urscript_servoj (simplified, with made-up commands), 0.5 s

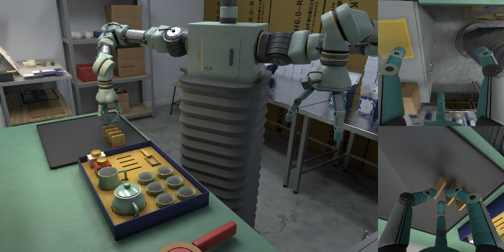R joints 58 98 -83 133 -128 81 135, 248 -449 986, 0 0 -100, 51 86 0, 24, tips 0 -20 147, 17 10 147, -17 11 146. L joints 123 75 -109 117 -118 121 -90, 376 403 1181, 0 0 -100, 0 -100 0, 142, tips 0 82 147, 71 -41 147, -71 -41 147. Torso joints 491. Base. Camera 1157 428 1456, -82 -43 -38, -47 88 0
right: servoj([1.0075, 1.7110, -1.4503, 2.3187, -2.2331, 1.4176, 2.3590])
right: rq_move(213)
right: set_thumb([0.000, -0.020, 0.147])
right: set_index([0.017, 0.010, 0.147])
right: set_middle([-0.017, 0.011, 0.146])
left: servoj([2.1472, 1.3105, -1.9047, 2.0398, -2.0648, 2.1105, -1.5727])
left: rq_move(0)
left: set_thumb([0.000, 0.082, 0.147])
left: set_index([0.071, -0.041, 0.147])
left: set_middle([-0.071, -0.041, 0.147])
set_torso([0.491])
set_base([0.000, 0.000, 0.0000])

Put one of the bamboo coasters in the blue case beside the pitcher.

right: servoj([0.9686, 1.6715, -1.5011, 2.2809, -2.2718, 1.3389, 2.4185])
right: rq_move(208)
right: set_thumb([0.000, -0.021, 0.147])
right: set_index([0.018, 0.010, 0.147])
right: set_middle([-0.018, 0.010, 0.146])
set_base([0.000, 0.000, 0.0002])
